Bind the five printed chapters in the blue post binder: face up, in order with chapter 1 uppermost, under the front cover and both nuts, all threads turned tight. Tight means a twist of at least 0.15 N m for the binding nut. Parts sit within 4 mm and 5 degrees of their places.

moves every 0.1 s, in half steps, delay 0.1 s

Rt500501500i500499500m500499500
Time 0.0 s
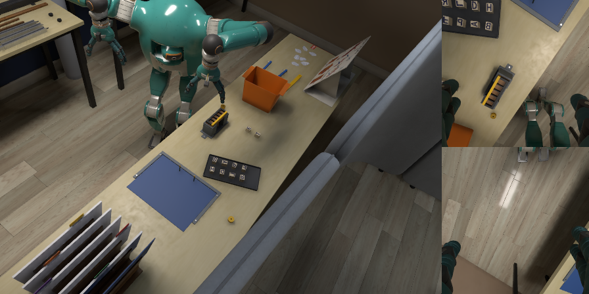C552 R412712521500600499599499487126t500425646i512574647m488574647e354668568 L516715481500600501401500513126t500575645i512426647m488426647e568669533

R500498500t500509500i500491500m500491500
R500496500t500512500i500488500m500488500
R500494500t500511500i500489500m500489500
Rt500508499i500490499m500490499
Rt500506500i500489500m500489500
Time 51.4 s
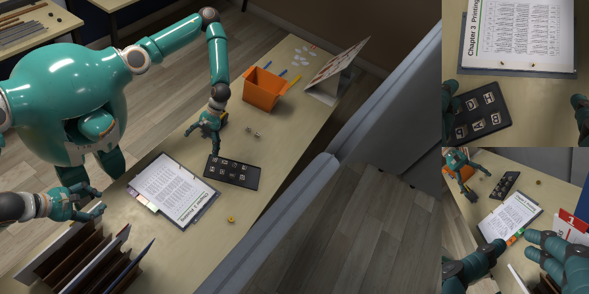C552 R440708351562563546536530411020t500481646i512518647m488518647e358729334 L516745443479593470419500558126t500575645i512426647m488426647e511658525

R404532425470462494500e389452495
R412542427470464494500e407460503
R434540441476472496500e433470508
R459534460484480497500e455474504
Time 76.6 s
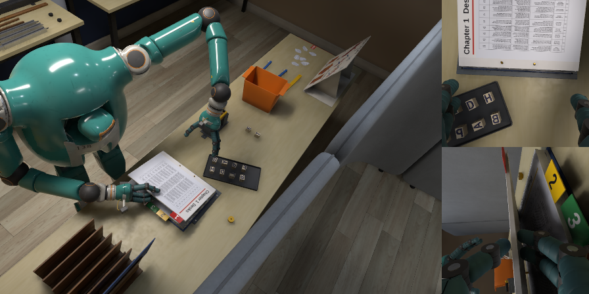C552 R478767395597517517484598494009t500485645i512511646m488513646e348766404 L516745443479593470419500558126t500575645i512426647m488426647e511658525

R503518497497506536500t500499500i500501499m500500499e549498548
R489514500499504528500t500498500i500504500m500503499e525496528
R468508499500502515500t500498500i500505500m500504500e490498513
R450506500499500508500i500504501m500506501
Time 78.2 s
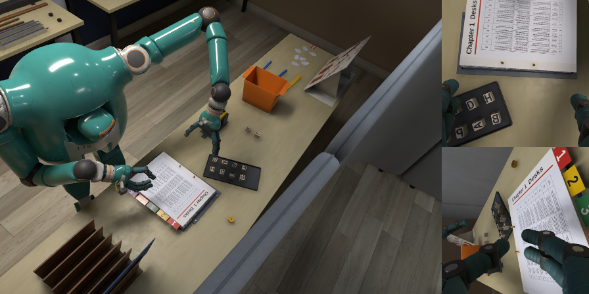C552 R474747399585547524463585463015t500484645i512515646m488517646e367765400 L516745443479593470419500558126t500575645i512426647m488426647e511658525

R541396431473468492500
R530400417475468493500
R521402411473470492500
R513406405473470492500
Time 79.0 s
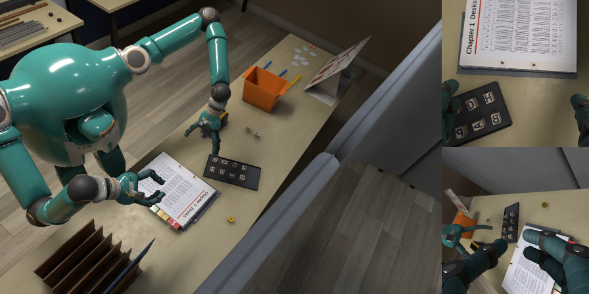C552 R485705365574553541499562422017t500482645i512516646m488517646e398735352 L516745443479593470419500558126t500575645i512426647m488426647e511658525

R478454379470466494500e476404420
R473472377468464493500e466410428
R467492376468464493500e463416440
R461506378469464491500e464424454
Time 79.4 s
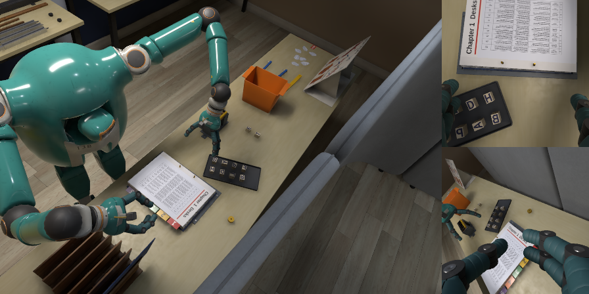C552 R480695339566560546523542412017t500482645i512516646m488517646e394714335 L516745443479593470419500558126t500575645i512426647m488426647e511658525

R457514379469466491500e468424464
R451528383468466493500e478434475
R448540390466464492500e489442484
R453546414472468494500
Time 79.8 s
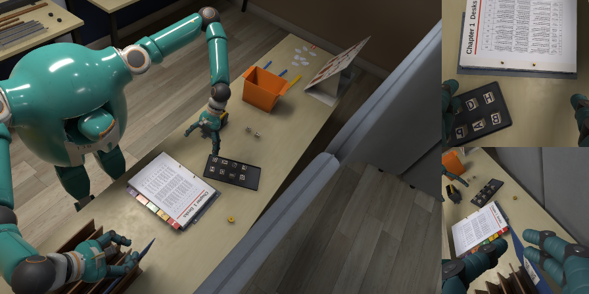C552 R471698313558567547548519414017t500482645i512516646m488517646e388698326 L516745443479593470419500558126t500575645i512426647m488426647e511658525

R463538440478478495500
R477526468486488496500
R490512487494496499500
hold
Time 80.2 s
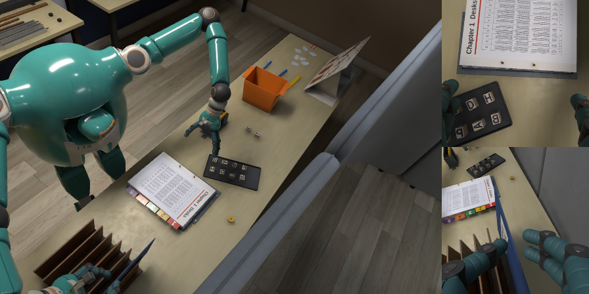C552 R463706299553572546563503422017t500482645i512516646m488517646e387692325 L516745443479593470419500558126t500575645i512426647m488426647e511658525

hold
R502500501
hold
R500508500
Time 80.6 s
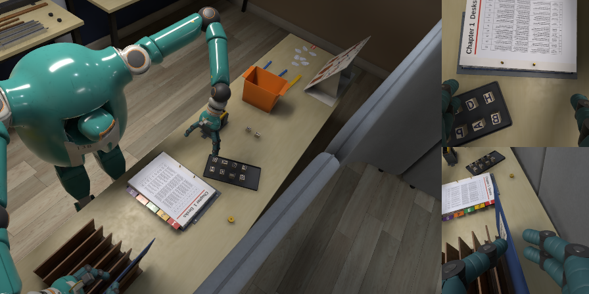C552 R463706298552573545563503422017t500482645i512516646m488517646e387691325 L516745443479593470419500558126t500575645i512426647m488426647e511658525

R497536501
R497564503
R497568503
R497556503
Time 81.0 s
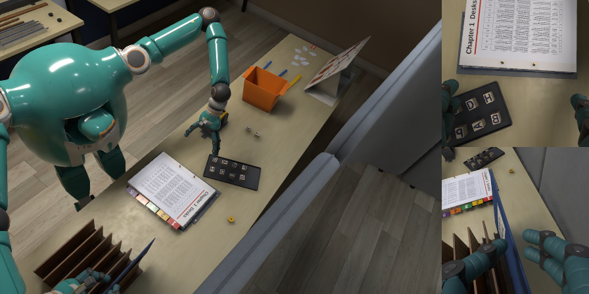C552 R463716298552573545563503422017t500482645i512516646m488517646e385697325 L516745443479593470419500558126t500575645i512426647m488426647e511658525

R497536503
R499520502t500505500i500496500m500496500
hold
R500502500t500505500i500496500m500496500
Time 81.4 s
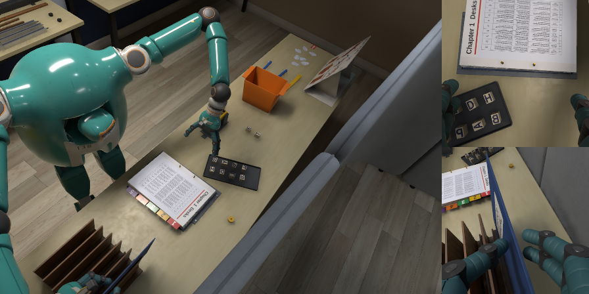C552 R462722299552572545563503422013t500485646i512515646m488515646e383702326 L516745443479593470419500558126t500575645i512426647m488426647e511658525

Rt500505500i500495500m500496500
Rt500505500m500496500
Rt500500499i500495500m500496500
Rt500499499i500495500m500496500
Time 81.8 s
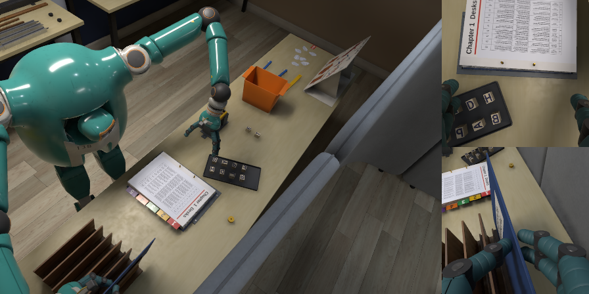C552 R462722299552572545563503422004t500489646i512510646m488511646e383702326 L516745443479593470419500558126t500575645i512426647m488426647e511658525

Ri500495500m500496500
Rm500495500
Rt500506498i500496498m500496498
Rt500519491i500487493m500488493
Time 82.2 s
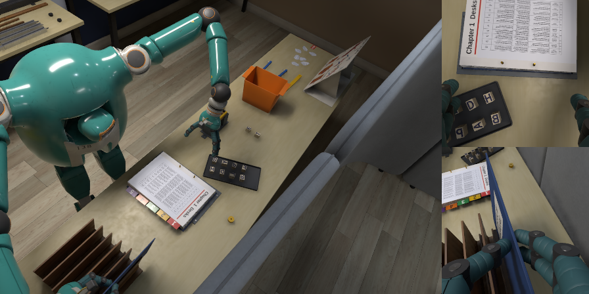C552 R462722299552572545563503422002t500487645i512505647m488507647e383702326 L516745443479593470419500558126t500575645i512426647m488426647e511658525

Rt500529483i500480488m500480488
Rt500529481i500478487m500478487
Rt500528482i500477487m500477487
R502492501
R507470499500498500500t500527483
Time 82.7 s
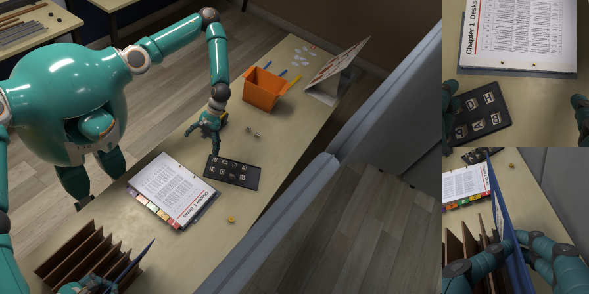C552 R462722299552572545563503422000t500491644i512504646m488506646e383702326 L516745443479593470419500558126t500575645i512426647m488426647e511658525

R518446504502496501500
R539434526507494505500
R557438553508492508500
R570460579506492507500
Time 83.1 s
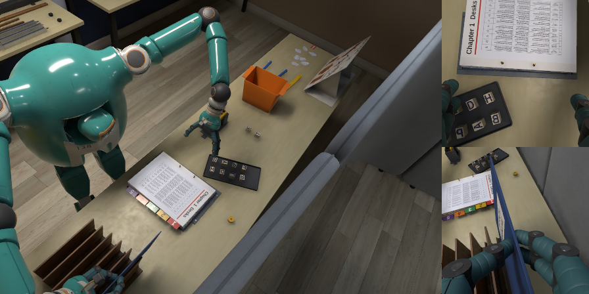C552 R468711303549572549566507425000t500491644i512504646m488506645e390694326 L516745443479593470419500558126t500575645i512426647m488426647e511658525

R574488596
R575500603502498501500
R575500603
R575498603
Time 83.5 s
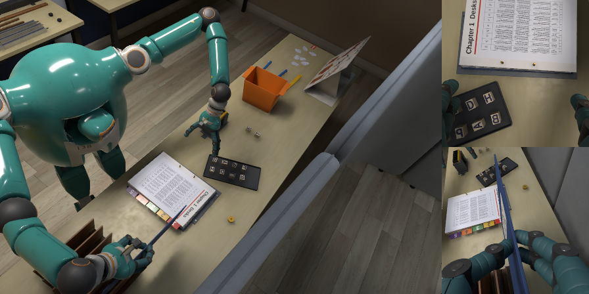C552 R484708324545573552568510427000t500491644i512504646m488506645e400696331 L516745443479593470419500558126t500575645i512426647m488426647e511658525

R575500603502500501500e543512532
R575500603e546504535
R575500603502502501500e550502539
R573500602503504503500
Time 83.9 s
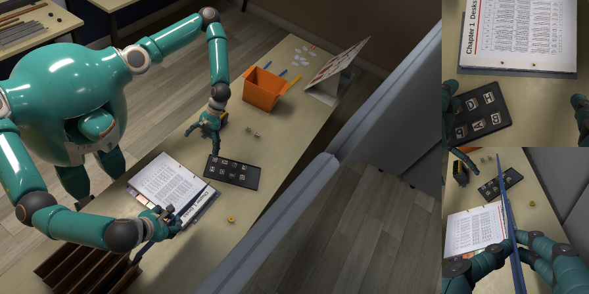C552 R500708347545572553568511427000t500491644i512504646m488505645e409699339 L516745443479593470419500558126t500575645i512426647m488426647e511658525

R561502601505508504500
R517500586508522506500
R472502573513534510500
R439502559518542510500
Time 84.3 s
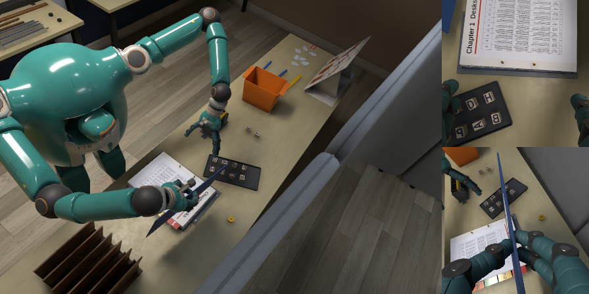C552 R508709367547572551558518421000t500491644i512504646m488505645e417702346 L517745443479593470419500558126t500575645i512426647m488426647e511658525

R422502553519546511500
R417508551523546512500
R417514549526546511500
R420524548530544511500
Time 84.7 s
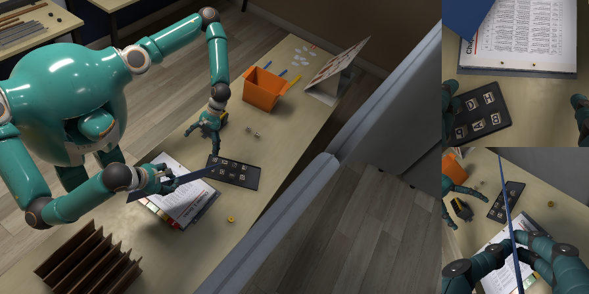C552 R492710379558569544528534410000t500491644i512504646m488505645e405720345 L516745443479593470419500558126t500575645i512426647m488426647e511658525

R426534544534540508500
R434544541539536506500
R443550536542532503500
R450554530544530500500
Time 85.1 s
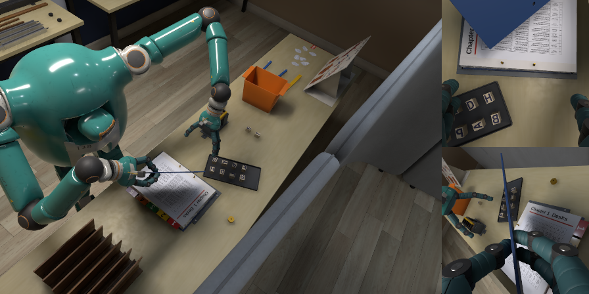C552 R476718388567560543500558419000t500491644i512503645m488505645e392738351 L516745443479593470419500558126t500575645i512426647m488426647e511658525

R454558526544528495500
R461560520545524491500
R467560516546522490500
R472560514547522488500
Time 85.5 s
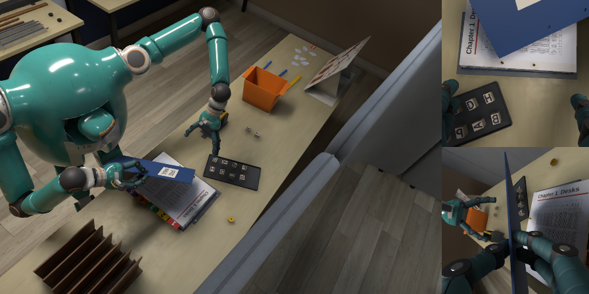C552 R467730393578542546489582444000t500491644i512503645m488505645e372757369 L516745443479593470419500558126t500575645i512426647m488426647e511658525

R477558514546524485500
R489558510542526483500
R504558511540528483500
R529558508537532481500
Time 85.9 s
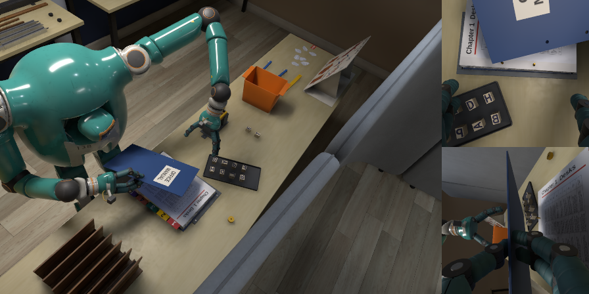C552 R464742395590517540492597476000t500490644i512503645m488505645e352766395 L516745443479593470419500558126t500575645i512426647m488426647e511658525

R557558505529536478500
R559556500514530482500
R541548496500520489500
R519530495496510494500
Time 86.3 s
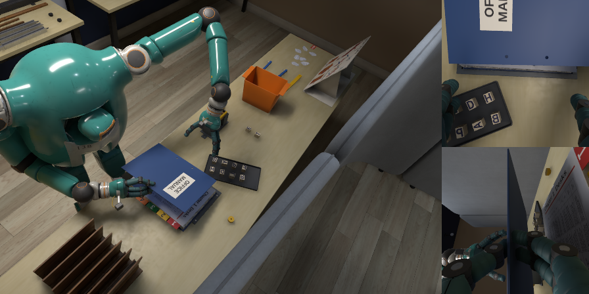C552 R475754394598500520502600494000t500490645i512502645m488505645e351765416 L516745443479593470419500558126t500575645i512426647m488426647e511658525

Rt500529481i500480488m500479488
hold
hold
R500514500505498498500
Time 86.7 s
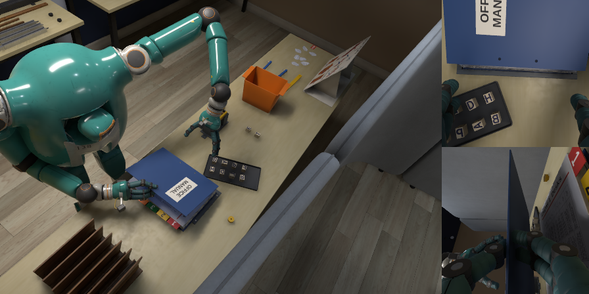C552 R476756394598498517503600492000t500490645i512502645m488505645e352765417 L516745443479593470419500558126t500575645i512426647m488426647e511658525

R500528500508498497500
R501526498
R500512500
R500504500501500498500
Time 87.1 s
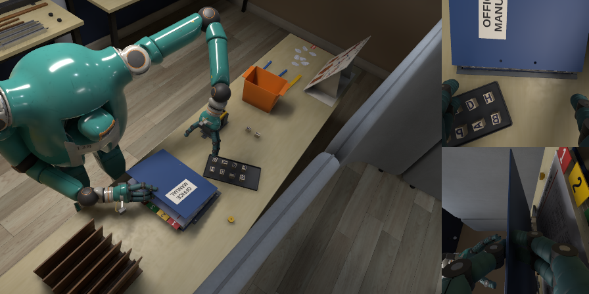C552 R477761393598497518504600496000t500490645i512502645m488506645e351765416 L516745443479593470419500558126t500575645i512426647m488426647e511658525

hold
hold
hold
R500500500503498497500 Lt500492500i500509500m500509500
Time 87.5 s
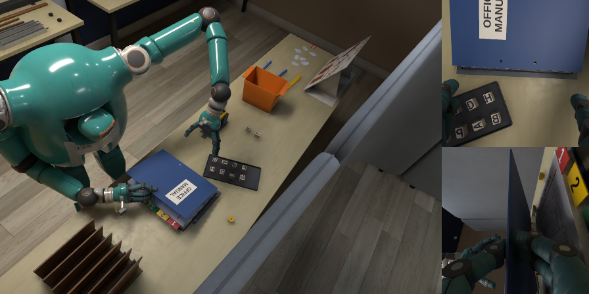C552 R477761393598496518505600496000t500490645i512502645m488505645e351765416 L516745443479593470419500558126t500575645i512426647m488426647e511658525

R500500500504498495500 Lt500488500i500512500m500512500
R501504498 Lt500489500i500511500m500511500
R500506500t500530480i500481489m500479489 Lt500491499i500511499m500511499
R500508500 Lt500493500i500511500m500511500
